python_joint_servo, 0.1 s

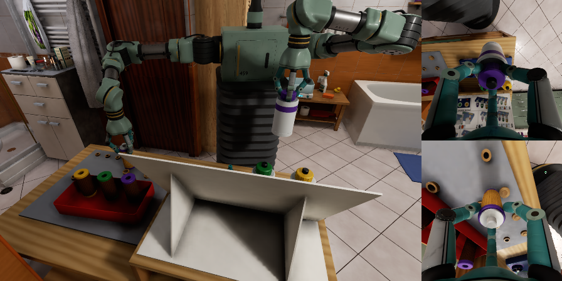R joints 86 95 -105 107 -120 85 63, 306 -553 105, 0 0 -100, -26 97 0, 47, tips 0 -31 147, 28 16 147, -27 16 147. L joints 104 25 -76 121 -112 124 157, 356 71 353, 0 0 -100, -19 98 0, 38, tips 0 26 144, 22 -12 145, -26 -13 145. Torso joints 434. Base. Camera 1042 -192 626, -83 0 -55, 1 100 -2
right.servo_j([1.506, 1.652, -1.832, 1.870, -2.098, 1.489, 1.107])
right.gripper.move(0.047)
right.move_thumb(0.000, -0.031, 0.147)
right.move_index(0.028, 0.016, 0.147)
right.move_middle(-0.027, 0.016, 0.147)
left.servo_j([1.820, 0.440, -1.323, 2.118, -1.947, 2.172, 2.741])
left.gripper.move(0.038)
left.move_thumb(0.000, 0.026, 0.144)
left.move_index(0.022, -0.012, 0.145)
left.move_middle(-0.026, -0.013, 0.145)
torso.move(0.434)
base.move(0.000, 0.000, 0.000)

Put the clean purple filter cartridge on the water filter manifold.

right.servo_j([1.499, 1.650, -1.840, 1.868, -2.095, 1.469, 1.116])
right.gripper.move(0.043)
right.move_thumb(0.000, -0.028, 0.147)
right.move_index(0.025, 0.014, 0.147)
right.move_middle(-0.024, 0.014, 0.146)
left.servo_j([1.821, 0.440, -1.322, 2.117, -1.946, 2.173, 2.741])
left.gripper.move(0.023)
left.move_thumb(-0.001, 0.000, 0.132)
left.move_index(-0.012, 0.002, 0.123)
left.move_middle(0.016, 0.009, 0.111)
